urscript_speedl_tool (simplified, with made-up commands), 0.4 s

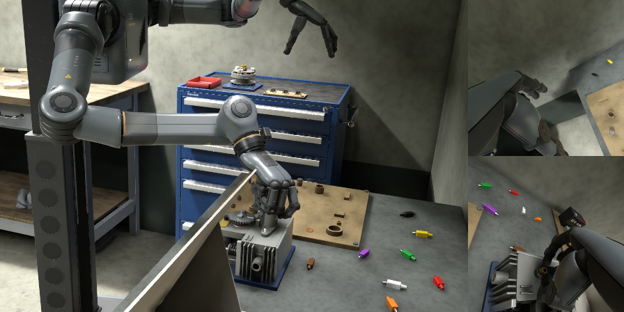R 98 440 931, -2 99 -14, 68 -9 -72, 5, tips 16 30 107, 25 60 109, 6 45 63, -13 42 57. L 211 160 1391, 0 100 0, -100 0 9, 96, tips 17 13 122, 29 -106 123, 6 -107 125, -18 -107 121. Base. Camera 522, 1 32 95, 100 -4 0

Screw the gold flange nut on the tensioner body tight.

right: speedl(in_tool([0.008, 0.000, -0.001, 0.02, 0.34, -1.62]), a=5)
right: rq_move(245)
right: set_thumb([0.002, 0.004, -0.001])
right: set_index([0.000, 0.000, 0.000])
right: set_middle([0.000, -0.004, 0.025])
right: set_ring([0.000, -0.003, 0.020])
left: speedl(in_tool([0.000, 0.000, 0.000, 0.00, 0.00, 0.00]), a=5)
left: rq_move(0)
left: set_thumb([0.000, 0.000, 0.000])
left: set_index([0.000, 0.000, 0.000])
left: set_middle([0.000, 0.000, 0.000])
left: set_ring([0.000, 0.000, 0.000])
set_base([0.000, 0.000, 0.000])
